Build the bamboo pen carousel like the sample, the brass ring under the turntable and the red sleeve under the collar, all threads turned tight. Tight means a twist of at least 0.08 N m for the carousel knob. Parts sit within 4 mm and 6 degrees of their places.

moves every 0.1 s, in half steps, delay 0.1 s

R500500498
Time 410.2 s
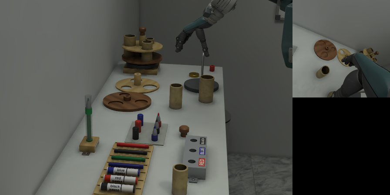C521 R544622693499600500413500550096t515488623i521606624m504606625r487607622l472604602e597565759

Rm500498500
Ri498500500m500481499r500489501l500498501
R502500496i496500500m500456485r500458494l502476507
Ri495500500m502445462r502437467l506446496
Rm502460457r503451448l507440468
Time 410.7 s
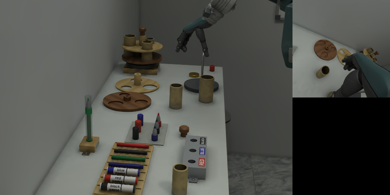C521 R544622693500600499413500550080t515488623i517606624m504560608r488561613l474575609e597565759

Ri498500500m502484470l505463455
Rl501490466
Rm500499494l500500486
Ri500499500m500500495r500500495l500501494
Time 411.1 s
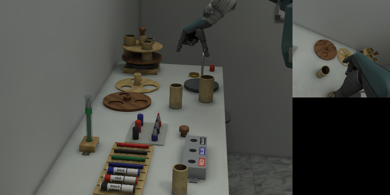C521 R544622693500600499413500550072t515488623i515605624m506544578r490540571l478538563e597565759

R503500510t500506501i500494501
R506500531498500502500t500511501i500489501
R510500557t500512501i500486501
R514498581496500502500t500513500i500487500
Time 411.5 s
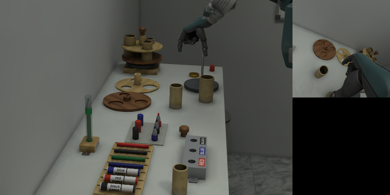C521 R545622699499600499413500550056t515498624i515593625m506544574r490540566l479539560e601566764

R516498598496500504500t500507500i500494500
R516500608494500504500t500506500i500496500
R517500612494500504500t500504500i500496500
R517500612494500504500t500508500i500491500m500500498r500501498l500500498
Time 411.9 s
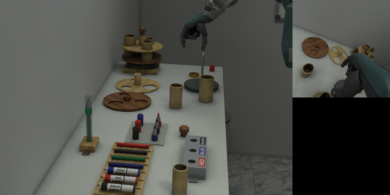C521 R548622721497600494413500549043t515507624i516585625m506544574r490540566l479539560e619569780

R517498612496500504500t500502500i500498500m500499500r500501500l500500499
R515500612496500504500t500499500i500503500m500500501
R515500612494500504500r500500501l501500501
R515500612494500504500
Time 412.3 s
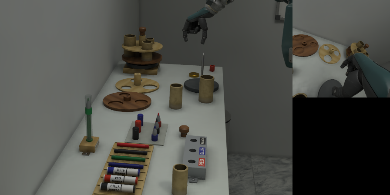C521 R550622744494599490413500549040t515509624i515584625m506544574r490541566l479539559e639575790

R515498612494500504500
R515498612496500504500e585518515
R515506610496500504500e577516510
R516518608494500504500
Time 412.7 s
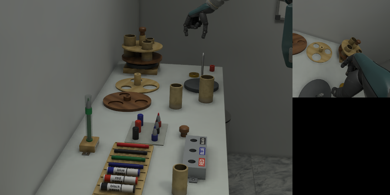C521 R553623767492599486413500549041t515508624i516585625m506544574r490541566l479539560e656579794

R516542600494500504500
R513564587496502504500
R511584569496502504500
R508598553496500504500
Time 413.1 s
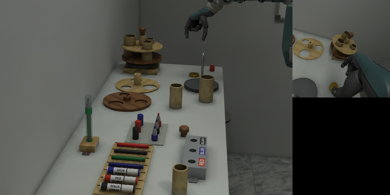C521 R555634786490598482413500550041t515508624i516585625m506544574r490541566l479539560e665585794

R507606537494500504500
R506610525494500504500
R505604514496500504500e496528500
R503596508496500504500
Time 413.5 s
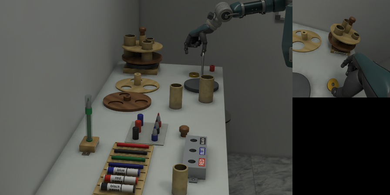C521 R556656792488597478413501549041t515508624i516585625m506544574r490541566l479539560e665592794

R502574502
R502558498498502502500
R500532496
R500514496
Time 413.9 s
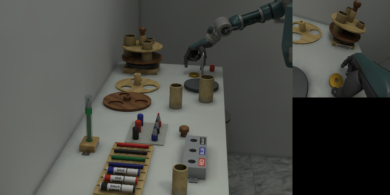C521 R556669793487596476413500550041t515508624i516585625m506544574r490541566l479539560e664596794

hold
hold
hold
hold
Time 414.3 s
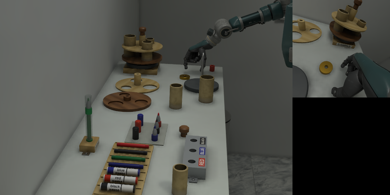C521 R556669793486596476413500550041t515508624i516585625m506544574r490541566l479539560e663596794

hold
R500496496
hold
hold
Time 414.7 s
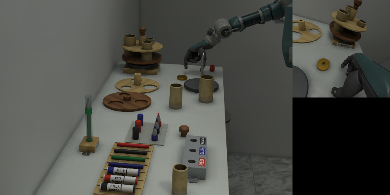C521 R556669793486596476413500550041t515508624i516585625m506544574r490541566l479539560e663596794

R502498496
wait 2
R495492492
R487484485
R472482474
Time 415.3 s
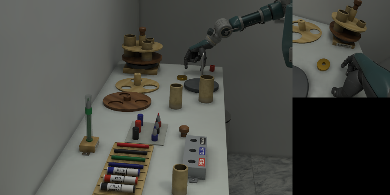C521 R556668792486596476413500550041t515508624i516585625m506544574r490541566l479539560e663596794

R457488463
R449496456
R449500456
R462508467
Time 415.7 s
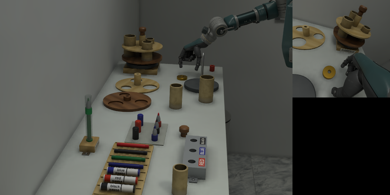C521 R547666785487596476413500550041t515508624i516585625m506544574r490541566l479539560e654597794

R477516480502498502500
R493516491
hold
hold
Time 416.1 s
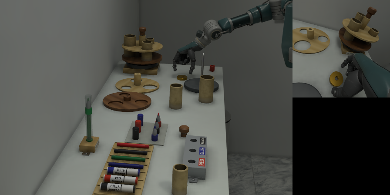C521 R543669782486596476413499549041t515508624i516585625m506544574r490541566l479539560e651599793

hold
R500502496
R500508496
R500510496
R500512498498502498500e494498500
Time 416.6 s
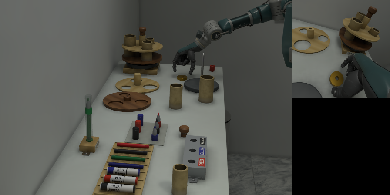C521 R543670781486596476413499549041t515508624i516585625m506544574r490541566l479539560e650599793

R500510498
R500510498
R502512496
R502512496
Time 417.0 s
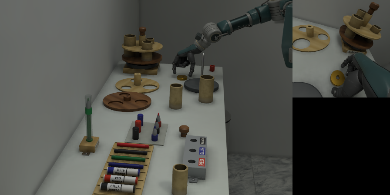C521 R543672782487596475413501550041t515508624i516585625m506544574r490541566l479539560e649600793

R500510496
R500510496
R500510496
R500512498
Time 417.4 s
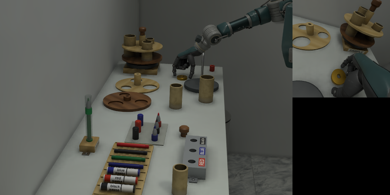C521 R543675781487596475413501550041t515508624i516585625m506544574r490541566l479539560e649601793

R500512498
R500510498
R502498496i499501500
hold
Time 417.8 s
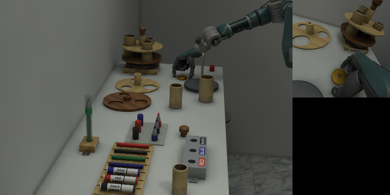C521 R542676782486596476413500550041t515508624i516584625m506544574r490541566l479539560e648601792

Ri499501500
hold
hold
hold
Rt499505500i500495500
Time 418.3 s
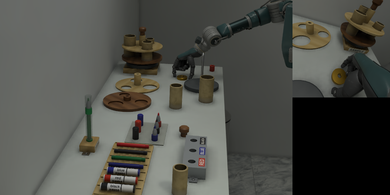C521 R543676781487596476413500550042t515508624i515585625m506544574r490541566l479539560e649601792

hold
Rt500504500i500495500
Rt500503500i500495500
Rt500503500i500495500
Rt500503500i500495500
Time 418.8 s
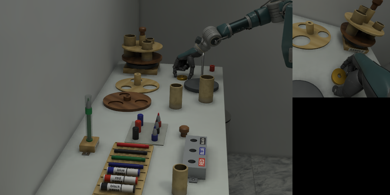C521 R543676781487596476413500550033t515513624i515579625m506544574r490541566l479539560e649601792

Rt500504500i500495500
Rt500504500i501500500
Rt500504500i500501500
Rt500502500i500497500
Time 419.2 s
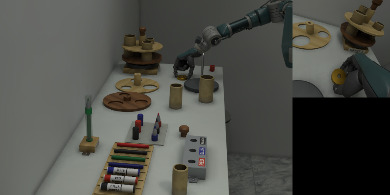C521 R543676781487596476413500550028t515517624i515577625m506544574r490541566l479539560e649601792

Rt501507499i501489499m500500498r500500498l500500498
Rt501513498i501483497m500500497r500500497
R500494496t502514498i502483497m500500497l501500497
R502480496t502516497i502483497m500500497r500500497
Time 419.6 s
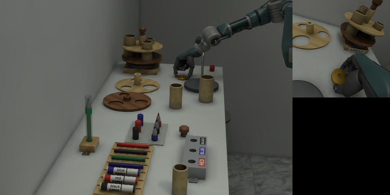C521 R543676781487596476413501550026t515518624i515574625m506544572r490541564l479539557e649601792

R500458496500496500500t502517497m500500497r500500497l501500497
R500430498502490502500m500500497r500500497
R500408496500482500500m500500497r500500497l500500498
R503390492500476500500m500500497r500500497l500500498
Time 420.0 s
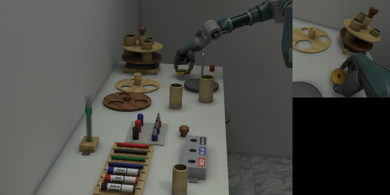C521 R543664781488596475410500544026t515518624i516574626m506544568r491540560l479539554e651596793

R505380484500470500500
R512378477500466500500m500500497r499501498l500501498
R523390462500466500500
R537412441500466500500
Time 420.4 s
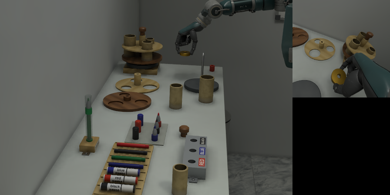C521 R545641777494596473403500524026t515518624i516574626m506544564r490541558l479540552e655588794

R546442425500468500500m500501498r500501499l500501499e530478500
R548470424500472500500
R543490433500478500500
R532500446498484500500r500501499l500501500
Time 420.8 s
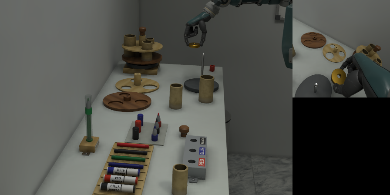C521 R555633763498596473400500504026t515518624i516574626m506545562r490542557l478541551e661585794

R521500466498490500500
R509500483
hold
hold
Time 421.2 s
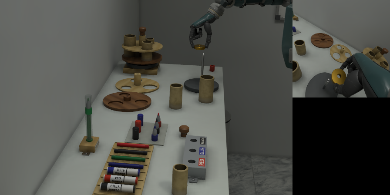C521 R558633759500596472400500500026t515518624i516574626m506545562r490542556l478542551e662586794

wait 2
R502498496
R503498492
R505500488
R507500487
R509502487500498502500
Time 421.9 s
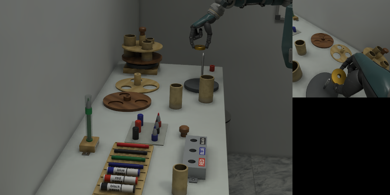C521 R558634758500596473400500500026t515518624i516574626m506545562r490542556l478542551e663586794

R509502487
R507502487
R505500486
R507500487
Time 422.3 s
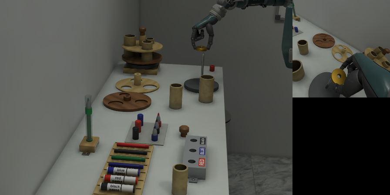C521 R560634756499596472400499499026t515518624i516574626m506545562r490542556l478542551e664586794

R507500487500500502500
R507500487
R507500487
R507502489
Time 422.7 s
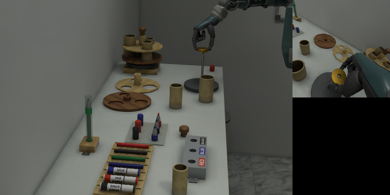C521 R561635754498596472400498499026t515518624i516574626m506545562r490542556l478542551e665587794

R505506492
R502510494
R500512496
R500512496
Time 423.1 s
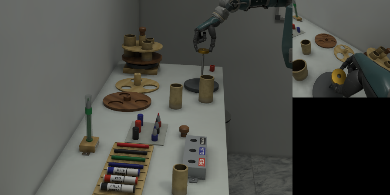C521 R562636753498596472400498499026t515518624i516574626m506545562r490542556l478542551e665587794

R500510498
R500510498
R500510498
R500510496
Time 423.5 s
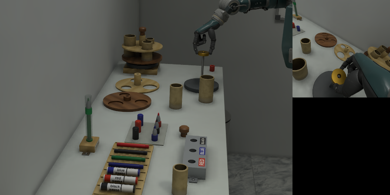C521 R561639753498596472400498499026t515518624i516574626m506545562r490542556l478542551e665588794

R500510496
R502510496
hold
hold
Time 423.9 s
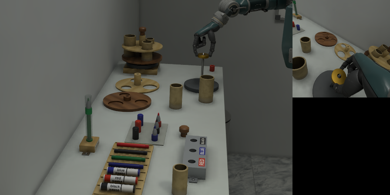C521 R562642753498596472400498499026t515518624i516574626m506545562r490542556l478542551e665589794

hold
R500504496
R500516496502500500500
R500532496
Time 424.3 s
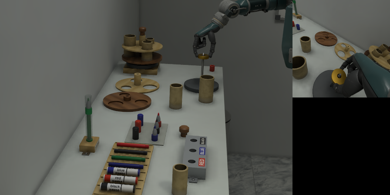C521 R562643753498596472400498499026t515518624i516574626m506545562r490542556l478542551e665589794

R500544498
R500554498
R500554498
R500556496
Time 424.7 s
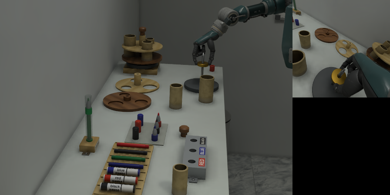C521 R561653753498596473400498499026t515518624i516574626m506545562r490542556l478542551e664593794

R502556496
R502556498
R500554498
R500548498
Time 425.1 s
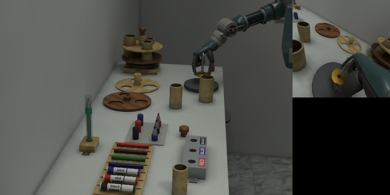C521 R561665753498596473400498499026t515518624i516574626m506545562r490542556l478542551e662597794

R500536496
R500522498
R502512496
R502506498
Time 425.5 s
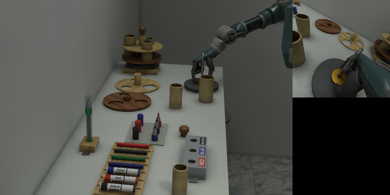C521 R561671753498596473400498499026t515518624i516574626m506545562r490542556l478542551e661599794

hold
hold
hold
Rt501509499i501491499
R500500496t500501500i500499500
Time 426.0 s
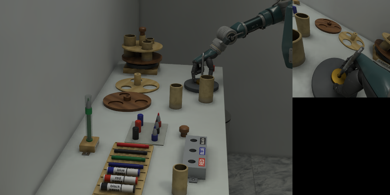C521 R561671754498596473400498499026t515518624i516574626m506545562r490542556l478542551e661599794

R500498496t500499500i500501500
R500494496t500498500i500501500
R502486496t500498500i500501500
R500472496t500497500i500502500
R500450496t500494500i500507500m500499504r500498502l500499501
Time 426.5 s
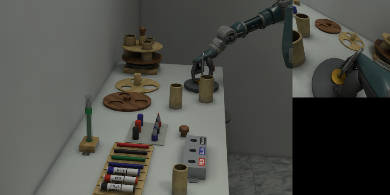C521 R561669753498596473400498499030t515516624i516577626m506545562r490542556l478542551e661599794

R498428496m500499506r500499504l500500503
R500410498i500504500m500500506l500499504
R500400496t500499500i500500499m500500506r500499506l501497504e510464501
R500394498m500500505r500499505l501498505e508460501
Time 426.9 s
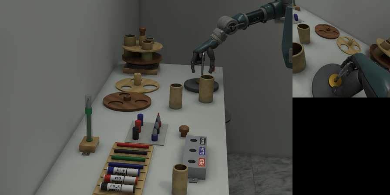C521 R561654753498596473400498499038t515511624i515583626m506544569r490541560l478541555e664593794

R498396496m500499504r500499505
R498410496500500498500r500500502
R500428496r500500501l500500501
R500458496m500500501
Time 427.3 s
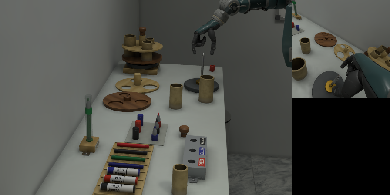C521 R561635753499596473400498499037t515511624i516582625m506543573r490540565l479539559e664587794

hold
hold
hold
hold
hold
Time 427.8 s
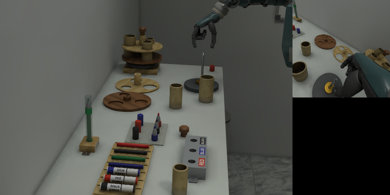C521 R561632753499596473400499499037t515511624i516582625m506543574r490540566l478539559e664586794

R500502496
hold
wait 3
Rt500498500i500504501m500500504
Rt500491501i503510502m499502521
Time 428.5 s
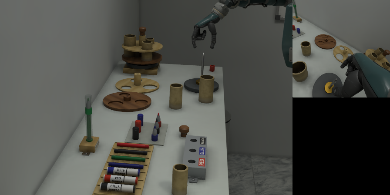C521 R561632753499596473400499499038t515510624i515584625m506543575r490540566l478539559e664587794

Rt500483500i505518500m499523542
Rt500481498i506517498m500555543
Rt500487498i506512498m501553527
Rm501536508
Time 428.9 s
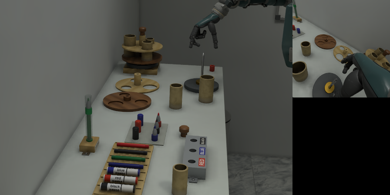C521 R561632753499596473400499499091t515490624i522604625m506590625r490540566l478539559e664587794

Rm501517500
Rt500499500
hold
R498498496t500502501i500494501m500498500
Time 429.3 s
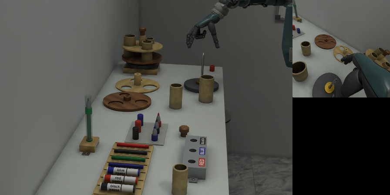C521 R561632753499596473400499499096t515488623i524606624m506606625r490540566l478539559e664587794

R483498487500506500500t500508501i500488501m500491500
R464498475500512500500t500513501i500486501m500488500
R439500459502516500500t500512501i500488500m500489500
R422500450502522500500t500512500i500488500m500488500e410486493
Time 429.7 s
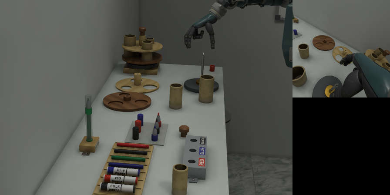C521 R554632749497596473400499506077t515500624i524590626m506594625r490540566l478539559e656586794

R410500441500526500500t500512500i500489500m500488500
R405498438500528500500t500511500i500488500m500488500
R401498436500528502500t500511500i500495500m500488500
R401498436502528502500t500503500i500496500m500495500
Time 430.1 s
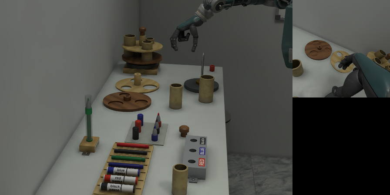C521 R535632737493596474403499524049t515514625i524577626m506579626r490540566l478539559e633584789

R401500436500528500500t500503500m500496500
R401498436500528500500t500503500
R401500436500530500500i499498499m500497499
R401500436502530502500t500501500i500499500m500499500
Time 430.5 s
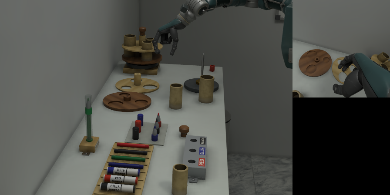C521 R515632725488596475409500542042t515518625i524575625m506575625r490540566l478539559e610583777

R401506436502528502500t500501500
R403516436502528502500i500501500
R410538441500528500500
R420560448500528500500
